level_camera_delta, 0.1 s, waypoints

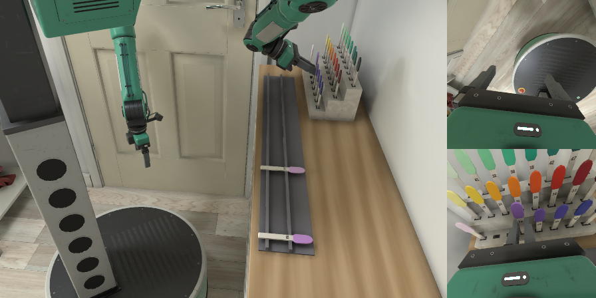R 290 498 1041, 88 47 -9, -10 0 -100, 11. L -308 886 1078, 0 100 0, 47 0 -88, 110. Camera 1412, 1 62 78, 100 -1 0

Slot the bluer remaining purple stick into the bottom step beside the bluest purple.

R500520500500500501497 L500500499500498500500
